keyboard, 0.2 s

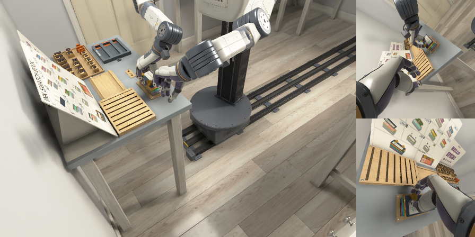R -158 597 791, 0 100 0, -100 0 -4, 17, tips 16 31 124, 24 62 125, 7 64 126, -10 43 56, -22 42 51. L -63 489 569, -31 95 -8, 53 11 -84, 13, tips 15 -33 125, 24 -60 125, 7 -61 126, -10 -40 66, -21 -39 60. Base. Camera 1467, -5 72 69, 100 6 0

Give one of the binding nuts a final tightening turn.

R> d1 e18 x15
